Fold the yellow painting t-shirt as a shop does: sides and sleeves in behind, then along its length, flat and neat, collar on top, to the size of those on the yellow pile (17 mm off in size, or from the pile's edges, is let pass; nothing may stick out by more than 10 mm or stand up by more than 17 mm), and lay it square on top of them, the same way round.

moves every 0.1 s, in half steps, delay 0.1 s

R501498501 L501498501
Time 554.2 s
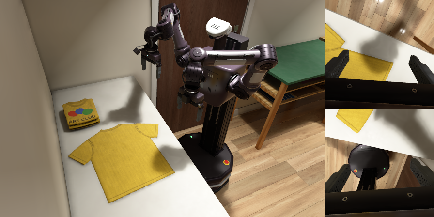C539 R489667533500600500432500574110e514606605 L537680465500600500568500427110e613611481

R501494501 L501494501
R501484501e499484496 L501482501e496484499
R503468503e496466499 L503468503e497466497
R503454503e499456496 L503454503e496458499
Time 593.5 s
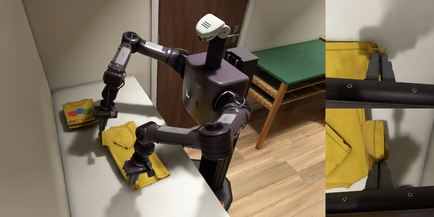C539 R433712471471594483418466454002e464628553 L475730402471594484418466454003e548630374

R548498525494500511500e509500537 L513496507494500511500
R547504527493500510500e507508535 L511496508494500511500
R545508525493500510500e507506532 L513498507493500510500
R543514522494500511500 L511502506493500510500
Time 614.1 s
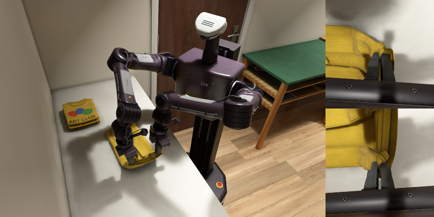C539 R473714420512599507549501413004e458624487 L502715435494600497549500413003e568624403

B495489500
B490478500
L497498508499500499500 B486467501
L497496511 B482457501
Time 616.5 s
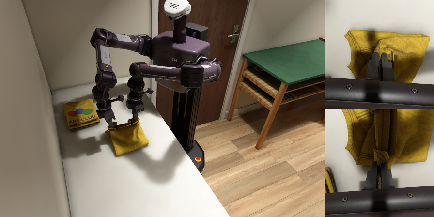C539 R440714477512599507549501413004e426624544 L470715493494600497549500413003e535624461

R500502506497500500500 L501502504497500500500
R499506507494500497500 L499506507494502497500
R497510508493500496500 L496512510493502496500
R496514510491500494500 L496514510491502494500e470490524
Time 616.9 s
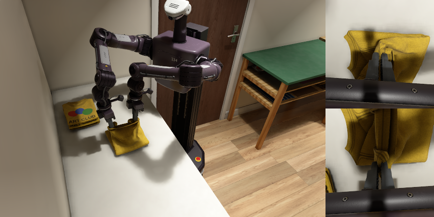C539 R440716478513599504549497413004e423625547 L469716494496600493548496412003e532624462

R497516511490502493500 L497516511491502494500e468484530
R497518511489502494500 L496516513490502496500e466488531
R497520511489500494500 L497518511489502494500
R497520511487500493500 L497520511487504493500
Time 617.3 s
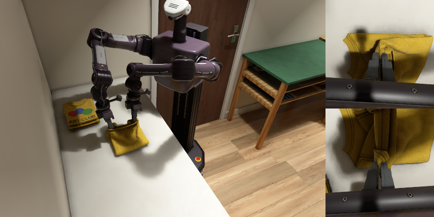C539 R439721481519598495549487414004e417628554 L468721496501599485546486412003e525622469

R497520508484502493500 L496522510487504493500
R499522510484502493500 L497524508487502493500
R500524508487500493500 L499524507487502493500
R500522506487500493500 L500522508487502493500
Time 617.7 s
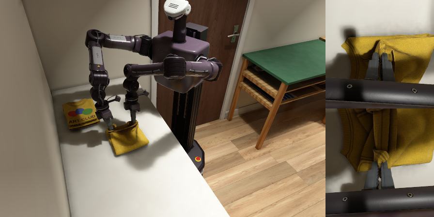C539 R438726482524596485547475415004e411633563 L467726498506597475543475413003e516624476

R500520506489500494500 L501520507487502493500
R500518506489500494500 L500520506489502494500
R499518504489500494500 L500518506489502494500
R500516503491500494500 L501516504491502494500
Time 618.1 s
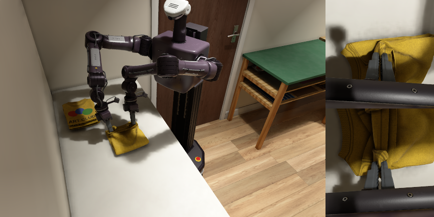C539 R437730483528593478546467418004e408638569 L466730499510594468540466415003e509627484

R503514503493500496500 L500512503493502496500
R504510501494500497500 L503510500494502497500
R501504501
hold
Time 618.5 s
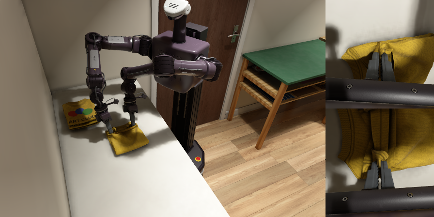C539 R437733484530592474545463419004e407640571 L466733499512592464538462416003e507629487

hold
L501500501
hold
R503498500499500501510 L501498501500500500510
R500496503499500501507 L501496504500500500508
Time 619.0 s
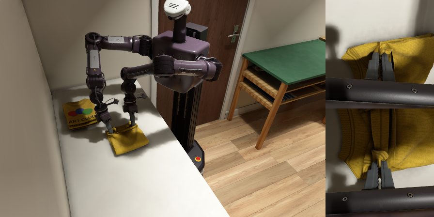C539 R437733484530592474545463419004e407640571 L466733500512593464538462416003e507629487

R500492506500500500518 L500494506500500500519e497508500
R500492506 L500492506e497512497
R500492506500500500530 L500492506500500500526e497512497
R499492507 L500492506
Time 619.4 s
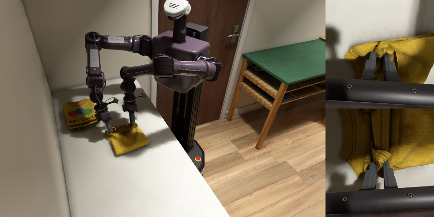C539 R436732485530592474545463419020e407640572 L465732501512593464538462416011e506631486

R499492507500500500519 L500492506500500500532
R499492507 L500492506
R500492506 L499494507e497508500
R500492506504498501500 L500492506504500501500e503502494
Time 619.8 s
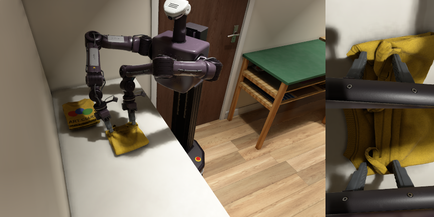C539 R436730486530592474545463419046e407639574 L464730502512593464538462416046e506631487

R500490506508496503500 L500490506508502503500e510488490
R500488506510494504500 L500488506511502503500e513484487
R499486507513492504500 L500486506514502503500e515482484
R497486508514492506500 L499486507517504503500e518482482
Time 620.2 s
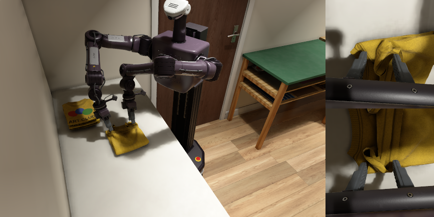C539 R435728487529594483549470418046e408636570 L464728503510595472538470412046e509628484

R500484508514492506500 L497484508517504503500e518484482
R500484508513494504500 L497484508517502503500
R499486507513494504500 L500486508514502503500
R497486506510494504500 L500488508511504503500
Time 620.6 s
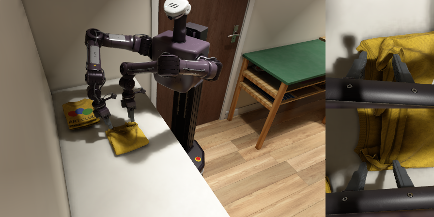C539 R434725489527596493554479418046e411632564 L463725505508598483536481409046e513625479

R500488506508496503500 L500490506510502501500
hold
hold
hold
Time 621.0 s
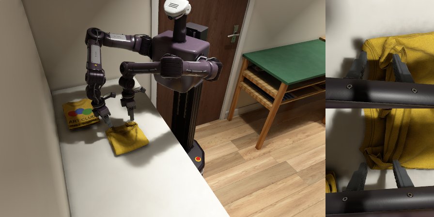C539 R434724490525597498556484419046e412630562 L462724506507599488535486407046e515625478

R510498496503500503504 L507498493501500504504
R516500490507500504512 L510498484504498507511
R521500484509500506500 L514500477506496508500
R521500482510502507520 L514500474507496510520
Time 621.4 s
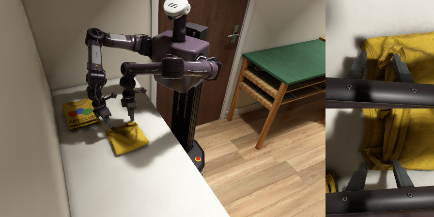C539 R436724488523597502557489418058e415630557 L464724503503600490537490408050e519625472

R523500483511504506500 L513500476509496511500
R523500486513504507510 L513500476509496514512
R520500486514502508500 L510500479509496514500
R517500489514502508510 L510500482511496514509
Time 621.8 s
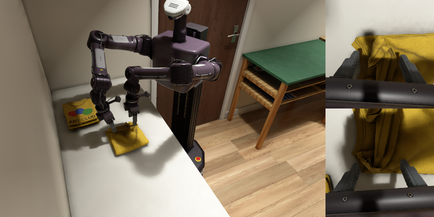C539 R440724484518598511555500416077e422629547 L466724497493600497541500409076e529627463

R513500493514502508500 L508502486511494514500
R510502499514504508503 L504502490510494516505
R507506501510502507500 L501504496507496513500e528510483
R503512503507500504500 L501510501504498507500
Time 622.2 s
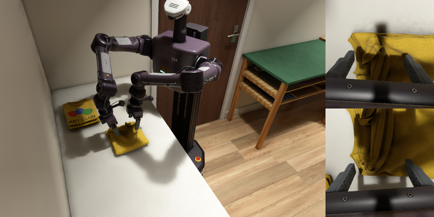C539 R442725482512597521553511416090e428630539 L467725495483598504543511411090e538629457

R499520504 L499518504503500503500
R499526504e506512491 L499528504501500501500
R500526506 L499528504
R500520506 L499522507
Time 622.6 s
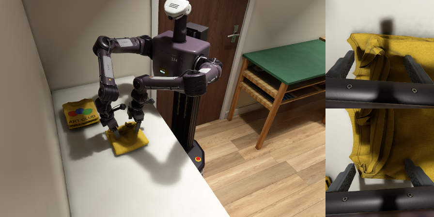C539 R442730483512597522553513416090e429632537 L466730495481598506543513411090e538633456

R496512513 L496512513
R492504520 L492504520
R489500523 L489500523
R490498521 L489500526
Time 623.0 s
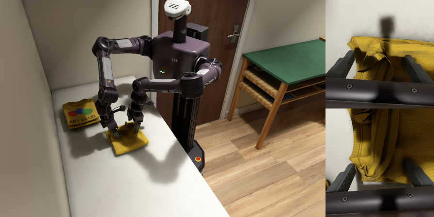C539 R440732486511597522553513416090e427632539 L465732498481598505543513411090e534634458

R492498523 L490500524
R490500521 L489500523e479498513
R490500521 L489498523
R490500521 L489498523
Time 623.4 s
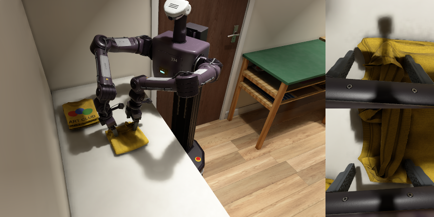C539 R437732491512597522553513416090e424632543 L462732504481598505543513411090e530634460

R492500523 L490500524
R492500523 L492500523
R492500523 L490500521
R490500521 L489500523
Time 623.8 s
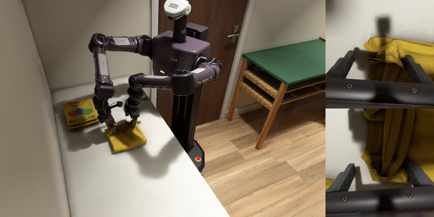C539 R435733495512597522553513416090e421631547 L459733508481598505543513411090e526635463

R490500521 L490500524
R490500521 L492500523
R492498523 L492500520
R490498521 L492500520
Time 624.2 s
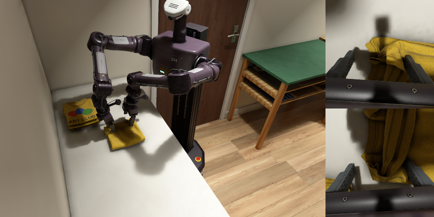C539 R433733499512597522553513416090e418631551 L457733513481598505543513411090e522636466

R490500521 L490500521
R490500521 L490500521
R492500523 L492500520e485498516
R493500521 L493500521
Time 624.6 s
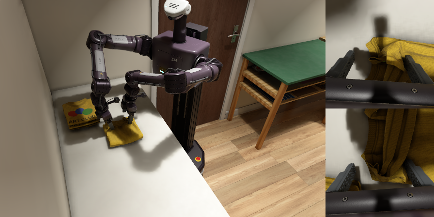C539 R430733504512597522553513416090e416631555 L454733517481598505543513411090e518637469

R493500521 L493498521
R492498520 L492498520
R494490511 L494490511
R500480506 L500480506
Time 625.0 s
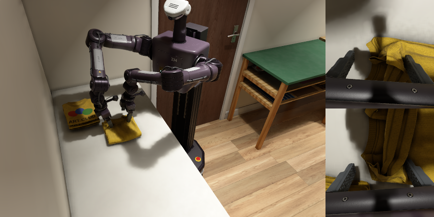C539 R428733508512597522553513416090e414630559 L452733522481598505543513411090e515637472

R503472503 L501472501
R501470501e506482500 L503470500
R501472501 L501472501
R503476503 L501478501
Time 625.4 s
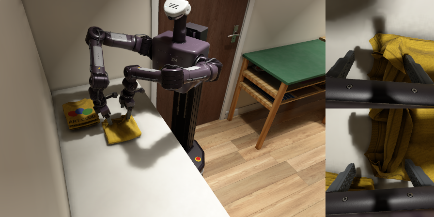C539 R427727508511597522553513416090e415626561 L452727522481598505543513411090e516634472

R503486503 L501488501
R503494500
hold
hold
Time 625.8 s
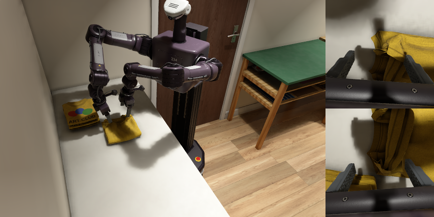C539 R427725509512597522553513416090e415626561 L451725522481598505543513411090e516633472

L504498501
hold
hold
R504496501499506501497 L504498493500506500500
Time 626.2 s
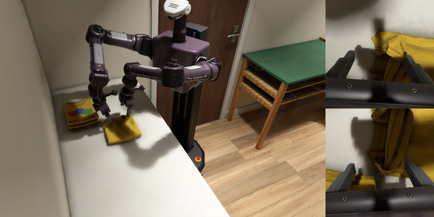C539 R428725509512597522552513416090e415626561 L452725522481598505543513411090e517633472

R504494501499512501500 L504498484500512503497
R504494501497516503500 L506498480501514504500
R507494501497518503500 L508498477501516504500
R507494501497520503493 L508498475501518504500
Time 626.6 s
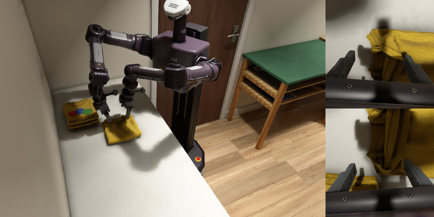C539 R428724509512598518541512410080e413626564 L452725517479598508532515406087e520632468

R507492501496522504489 L507498473501520504497e524492481
R508492500496524504500 L507496470501522504500
R510492501496526504494 L507496470500524506497
R510494499496528504500 L508498469501526507500
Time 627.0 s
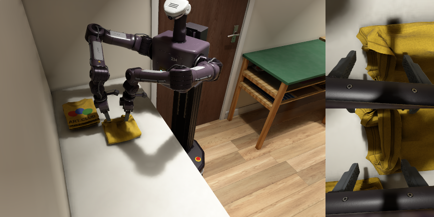C539 R429723509512598514525510404070e411627568 L453725511478597512517516403081e526631464

R510492499496528504495 L510498467501528507500
R513494499496530504500 L508498466503530506500
R511494497496532507494 L508498466503532506495
R511496497496534507500 L507498465501532507500
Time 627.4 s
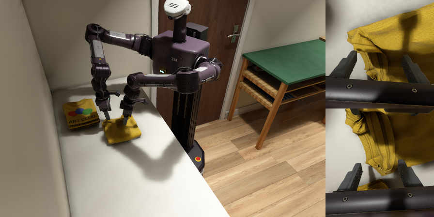C539 R431722508511599507502507400059e410628572 L455725504477595519493518402076e533631459

R511496497496534504500e499500507 L507498467501532507500e523492491
R514498497499534504500 L507498467501532507500
R516498496500536506495 L507496467501534507495
R518500493500536506500 L505498469501534507500
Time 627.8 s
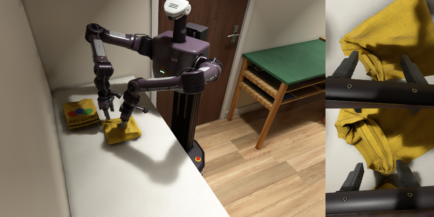C539 R434722507508600503471505404054e410629573 L456724496478594527464518408071e538629457

R521500490499536504497 L504498470501534507500
R523500489500538503500 L503498472500534508500
R523502489501538504500 L501498473500534511497
R523502489501536504500 L501500473500532511500
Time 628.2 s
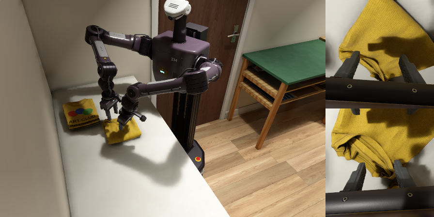C539 R438722505506600501448504415051e410630570 L456724490480592533443516419068e540629457

R524502487500534503495 L500502472500532511500e499496501
R523502486499534504500e508498475 L498504473499530513500e497496503
R521502484500534506500e513490470 L498504476499528513500e496500501
R520502486500532503500e514496469 L500506480500528511500
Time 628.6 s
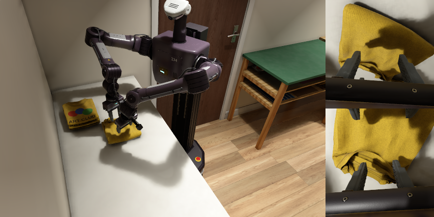C539 R443723501502600500427502432046e412630565 L455725484480591537425510435068e540628457

R520502486500530503496 L500508483500528511497
R517504486500528503500 L501510487500526511500
R515506487500526503500 L500510492499524510500
R515516487500524503500 L501510496500520508500
